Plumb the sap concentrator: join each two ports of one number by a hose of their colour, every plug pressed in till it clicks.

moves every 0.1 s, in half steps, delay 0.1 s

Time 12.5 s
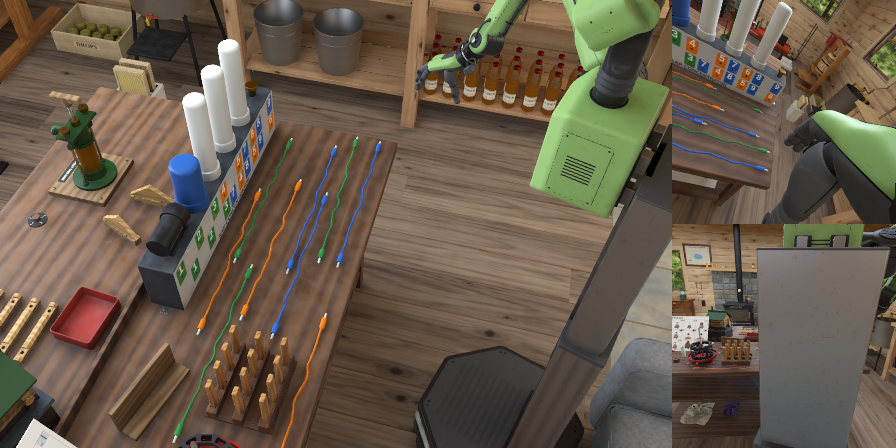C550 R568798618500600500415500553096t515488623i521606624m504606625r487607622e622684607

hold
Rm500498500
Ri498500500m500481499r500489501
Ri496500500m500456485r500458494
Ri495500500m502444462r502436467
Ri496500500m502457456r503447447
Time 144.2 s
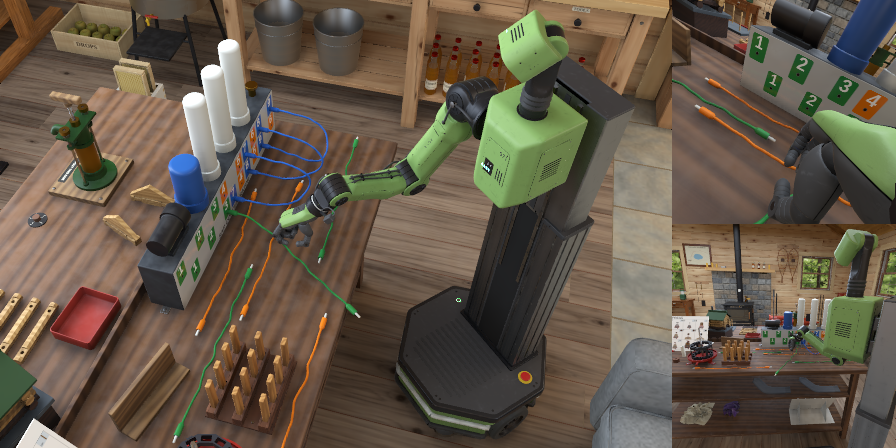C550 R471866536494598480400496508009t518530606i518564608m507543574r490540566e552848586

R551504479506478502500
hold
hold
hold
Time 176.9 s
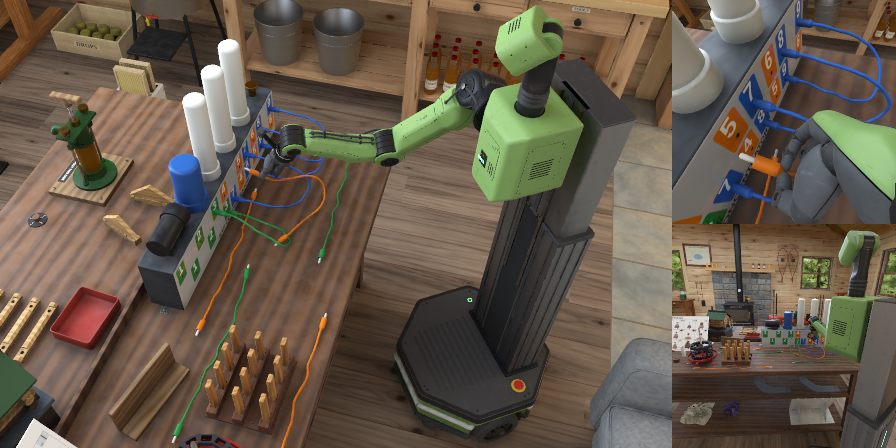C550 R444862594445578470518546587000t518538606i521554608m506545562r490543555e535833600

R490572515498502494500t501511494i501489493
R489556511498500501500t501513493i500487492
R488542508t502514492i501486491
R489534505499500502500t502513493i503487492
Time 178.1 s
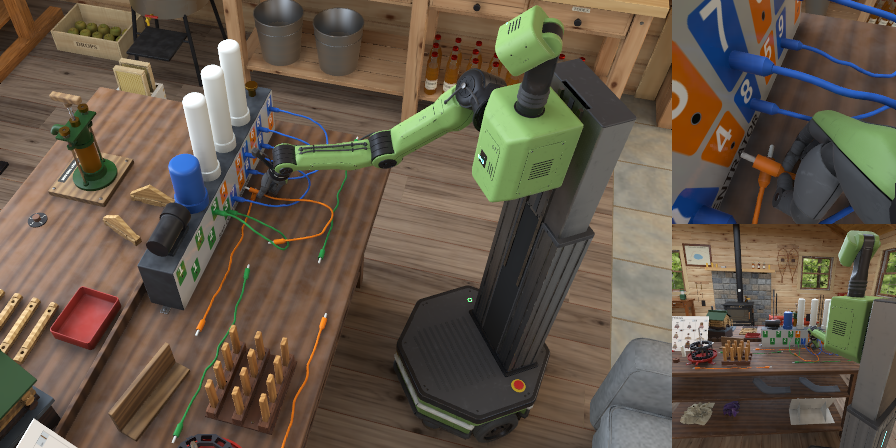C550 R440883598448580470523547585000t517538606i519554608m506545562r490543555e533832598

R500490506502500499500
R497484511
R491486511
R488494508
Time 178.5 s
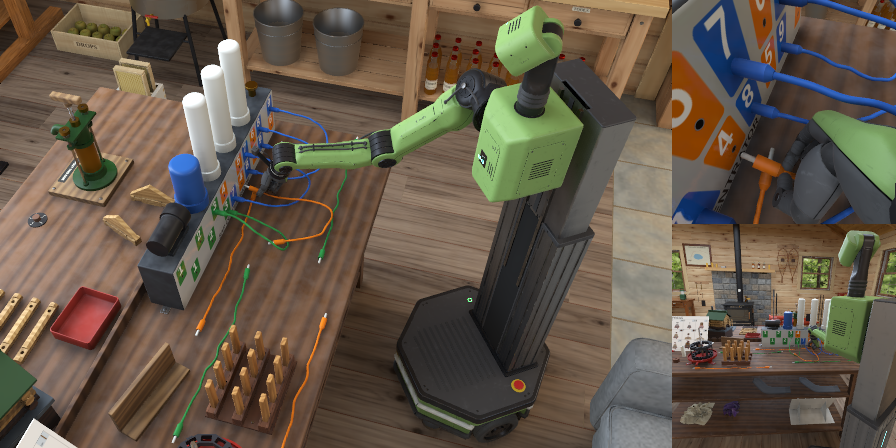C550 R440881599448580471523546586000t517538606i519554609m506545562r490543555e533831598

R487500504
R488500503
R492494502
R497488505
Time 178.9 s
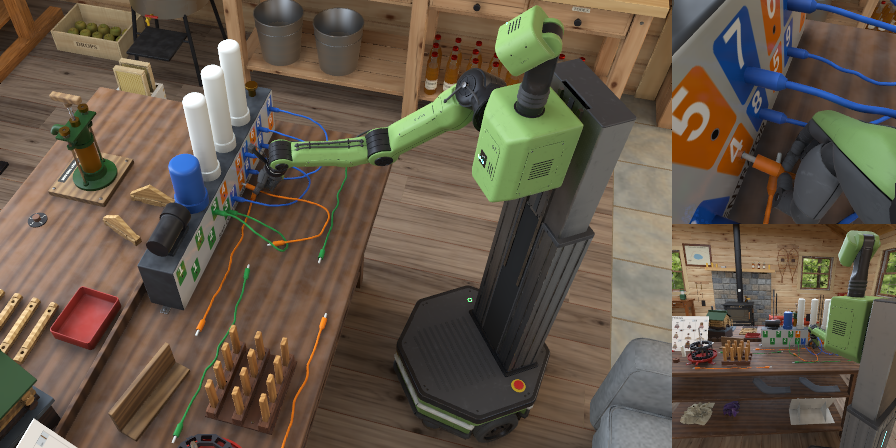C550 R438881600448580471523546586000t517538606i519554609m506545562r490543555e531829598

R495484505t502508496i502491495
R491484507t502510495i502490494
R488486508t502512494i502488493
R484488509t502513492i502487491
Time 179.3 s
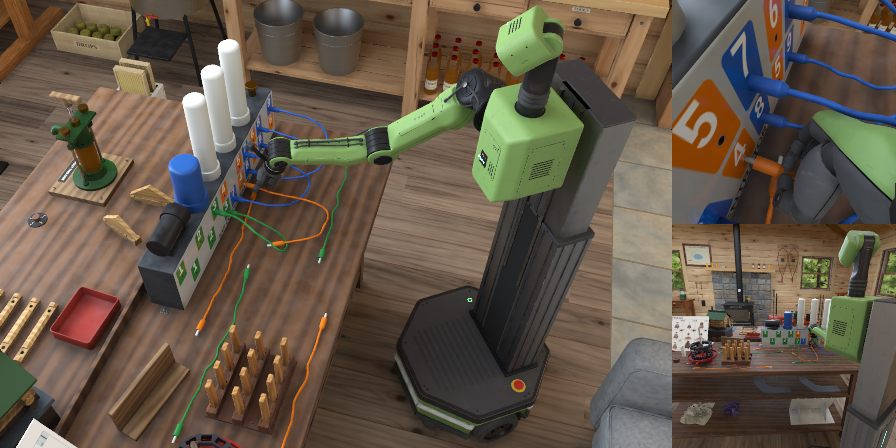C550 R437879601449581471524546586000t517538606i519554609m506545562r490543555e530829598

Rt502514491i502485490
R491494505501500502500t502516490i502484488
Ri503484489
hold
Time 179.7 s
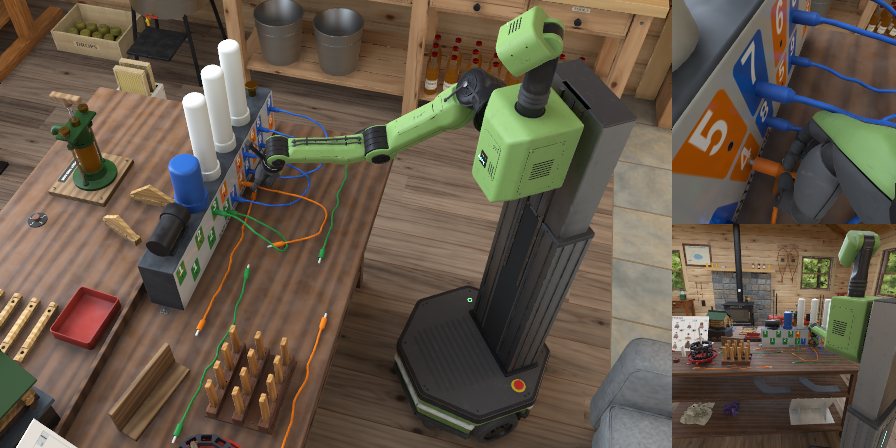C550 R436878601449581471524546586000t516538606i519554609m506545562r490543555e529827598

hold
hold
hold
hold
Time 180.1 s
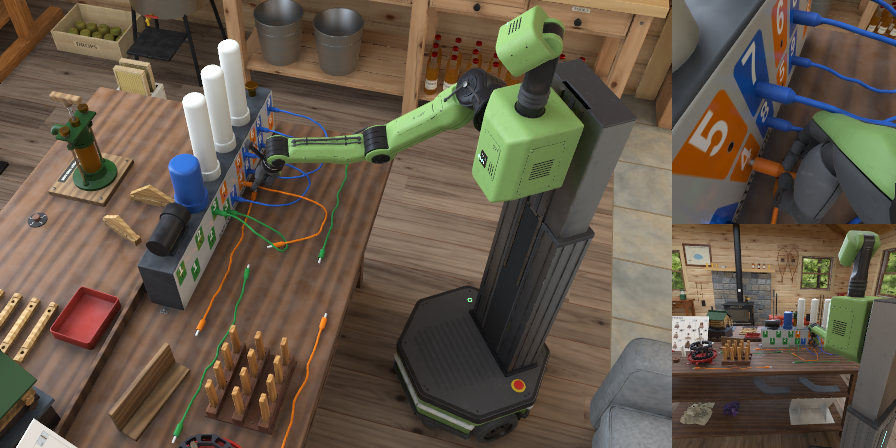C550 R436878602449581471524546586000t516538606i519554609m506545562r490543555e529827598

hold
hold
hold
R488492503
R483490505
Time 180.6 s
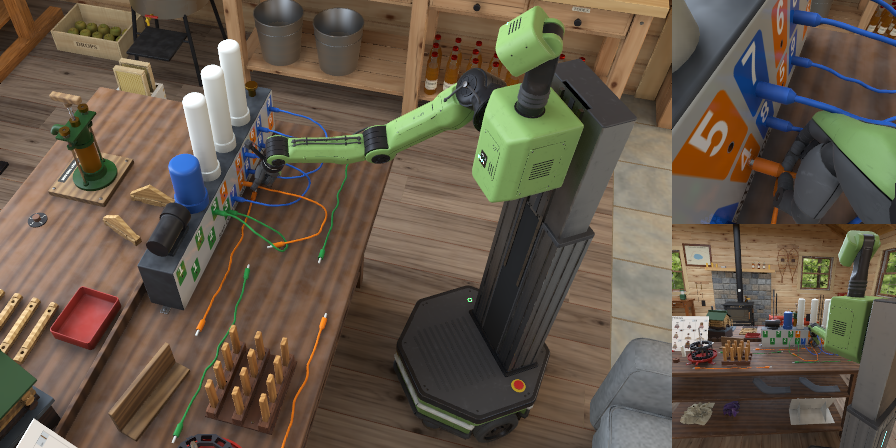C550 R436878602449581471524545586000t516538606i519554609m506545562r490543555e529827598

R480492502499500502500
R475494501
R476496505
R478496510
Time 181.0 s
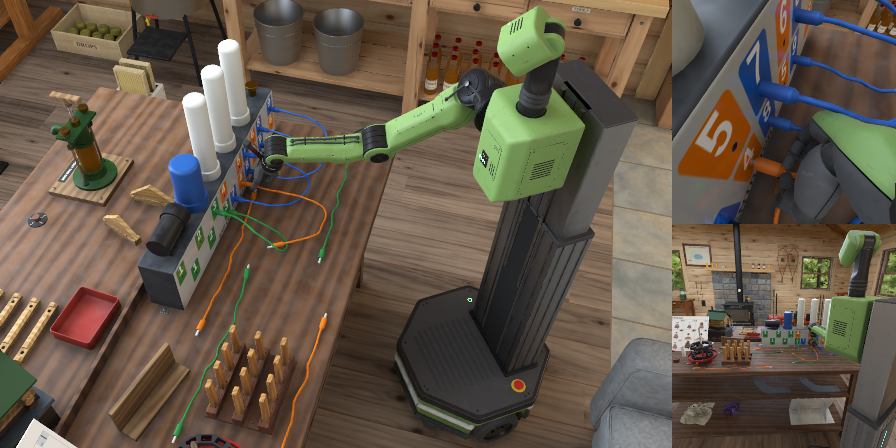C550 R435878601449581470524546585000t516539606i519555609m506545562r490543555e527826597

R482496509
R483492507
R483492505499500502500
hold
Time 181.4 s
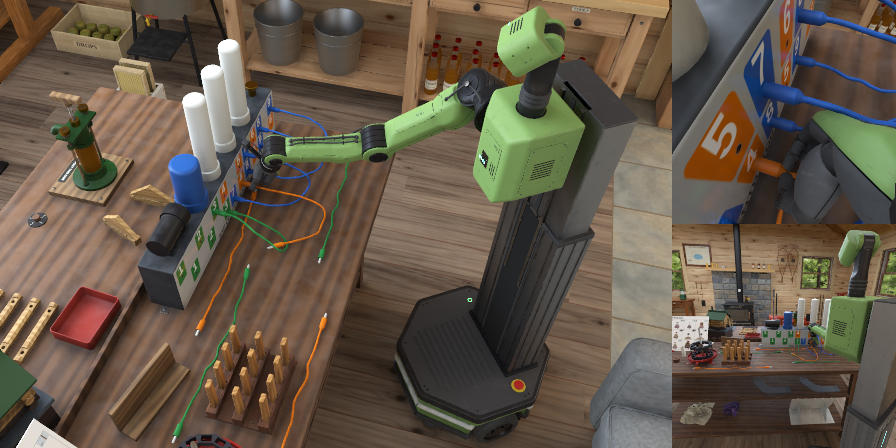C550 R435878602449581471524546586000t516539606i519554609m506545562r490543555e527825597

hold
hold
R491494505t503513492i503486490m500500501r500500501
R501494502501500502500t502505497i501495495m500500504r500498504
R504496501t502495500i500506498m500499509r500496507
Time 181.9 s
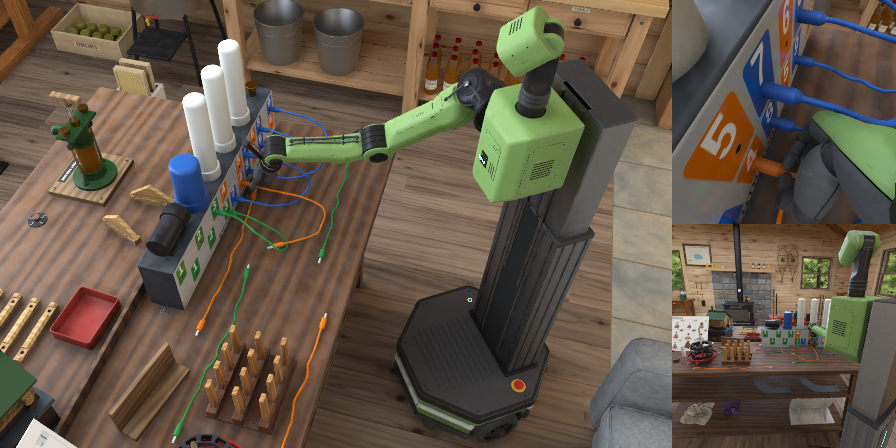C550 R435878602449581471524546585000t516538606i519554609m506545563r490543556e527826597

R506498500t502491502i499510499m500499507r500498507
R510498499t502490502i499510499r500499506
R513494501502500499500t500494500i498509500m500500502r500500504
R514486506504500499500t500498499i499508500m500500502r500500503
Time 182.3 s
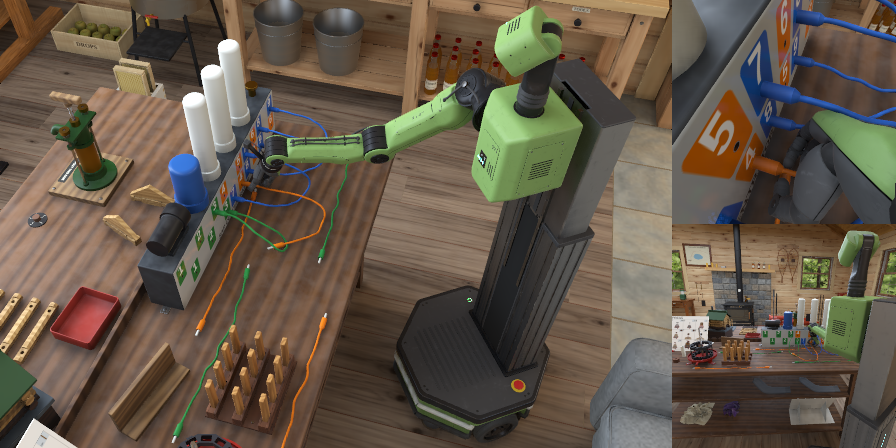C550 R435878601448581471523546586008t518530608i518561607m506544570r490540564e528827598

R516474514i499507501m500500502
R520450513505502496500t500501500i499506501m500500502
R525424509505504496500m500500502
R535406499507502502500i500498501m500500502
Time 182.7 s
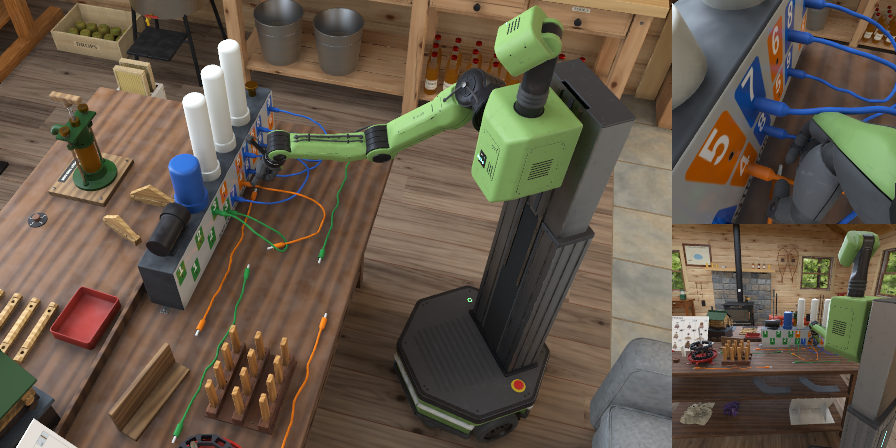C550 R439869603450582474525543587012t518530607i517569607m506544573r490540566e530828600

R546400493508500508500i501496501
R561412481509492516500i501495500
R573436471506488523500
R584470458502486522500
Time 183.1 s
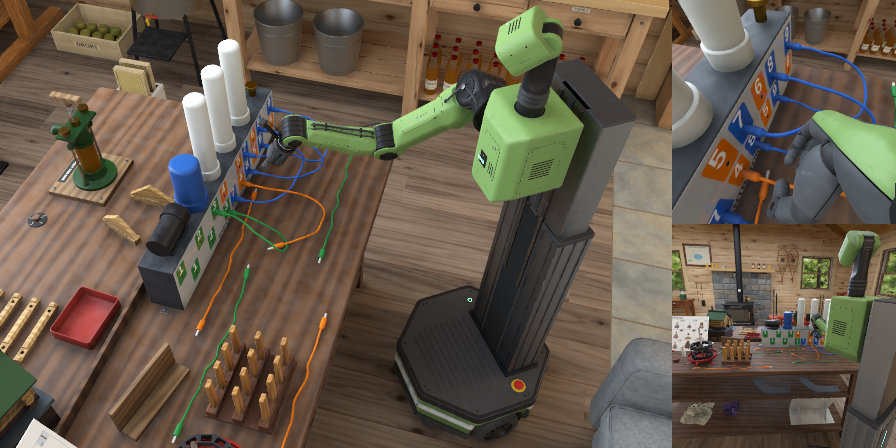C550 R448852600443579476519540590009t518530607i518565608m506544574r490540566e535831605

R587500448496486516500
R577520447493490506500
R560526456492494500500
R534520472493498498500
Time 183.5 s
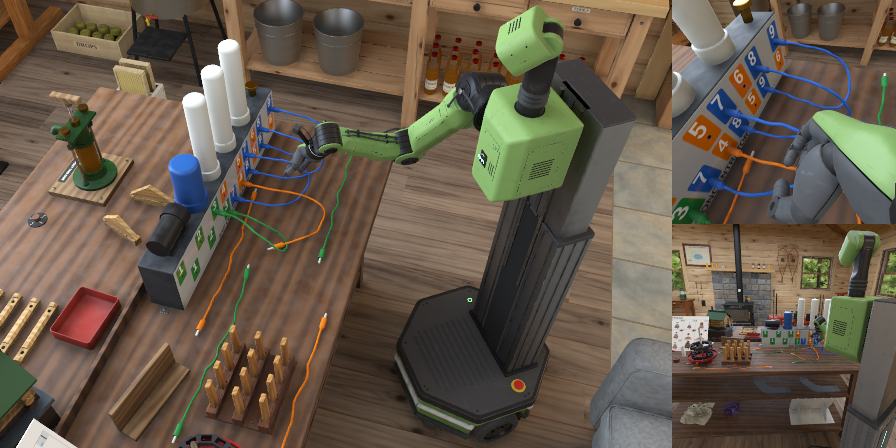C550 R464852591438573470508544590009t518530607i518564608m506544574r490540566e550840609

hold
R501502496
R499500498500500500500
B500500501
B499500507
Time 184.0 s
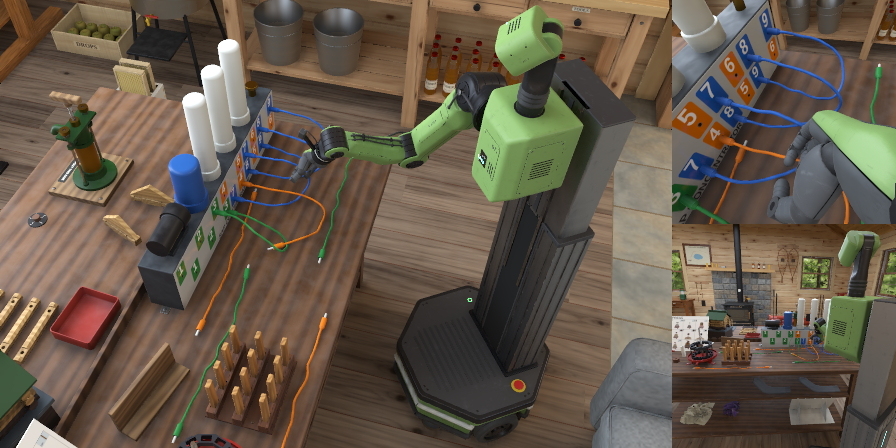C550 R467854589439572468508546589009t518530607i518564608m506544574r490540566e553842608

B497500519
B495500534
B493500547
B492500558
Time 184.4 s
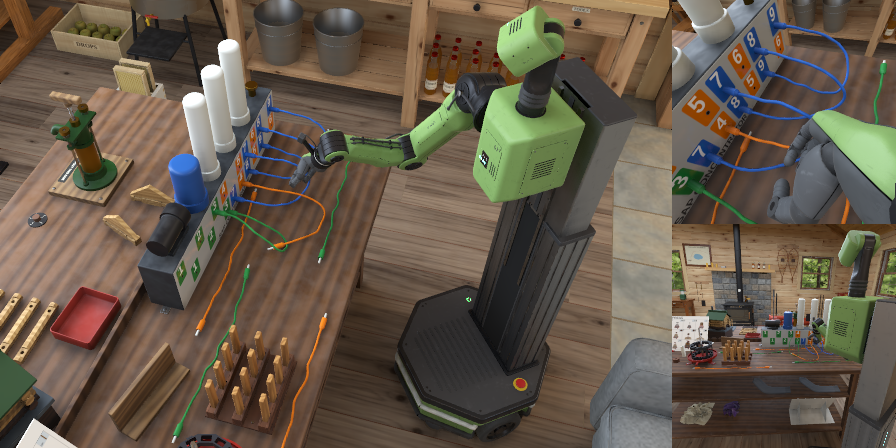C550 R466854582440572465503546589009t518530607i518564608m506544574r490540566e552842605

R500500498500500500500 B491499568
R500500498 B490499575
B489499579
R502498498 B488499579
